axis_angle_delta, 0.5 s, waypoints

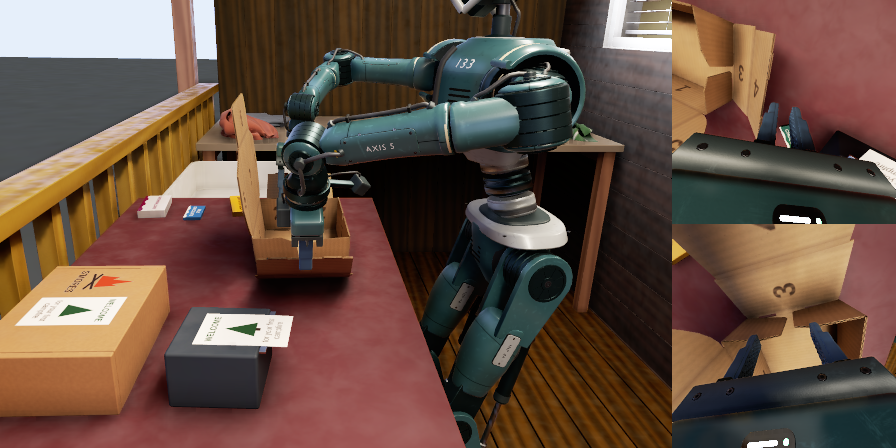R 444 -128 96, 7 1 -100, -100 5 -7, 69. L 460 326 122, -1 -36 -93, 4 93 -36, 17. Base. Camera 523 1174 476, -12 -94 -33, -99 13 1

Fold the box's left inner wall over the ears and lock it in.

right position: -0.3 -0.2 -1.4; rotation: -0.38 0.91 -0.17 0.6; gripper: 7.1
left position: -0.1 -3.4 -5.3; rotation: 0.32 0.93 0.15 0.1; gripper: 4.4
base: 0.0 0.0 0.0
